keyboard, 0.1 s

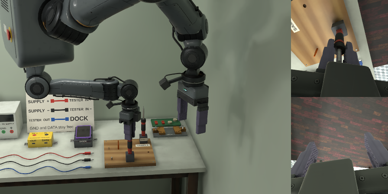R 139 538 1174, 0 100 0, 44 0 -90, 94. L -63 816 1644, 0 100 0, -44 0 -90, 22. Base. Camera 948, 0 36 93, 100 0 0

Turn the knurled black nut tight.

L> e12 x5
